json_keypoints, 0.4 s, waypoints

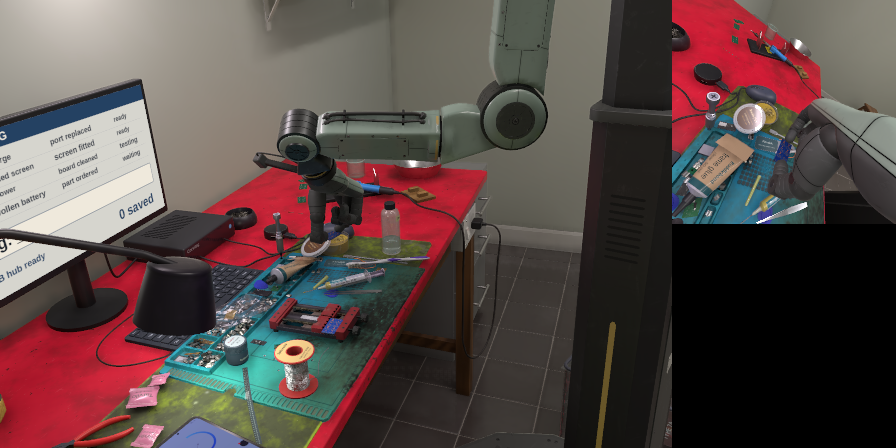R 417 89 830, 1 8 -100, 10 -99 -8, 21, tips 22 28 128, 23 83 130, 8 53 81, -13 49 72. Base. Camera -297 927 1335, 59 -70 -40, -78 -61 -8
{"arm": {"points": [415.8, 78.7, 950.0, 415.0, 108.9, 832.1, 419.0, 68.5, 828.7], "thumb": [22.2, 28.2, 128.2], "index": [22.6, 83.3, 130.1], "middle": [7.9, 52.7, 80.9], "ring": [-13.4, 49.4, 71.6]}, "base": [0.0, 0.0, 0.000]}

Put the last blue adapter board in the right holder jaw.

{"arm": {"points": [335.6, 173.8, 928.3, 329.1, 203.4, 810.6, 337.6, 166.2, 807.0], "thumb": [22.1, 29.2, 127.6], "index": [22.6, 80.6, 129.3], "middle": [7.9, 52.7, 80.8], "ring": [-13.4, 49.5, 71.5]}}
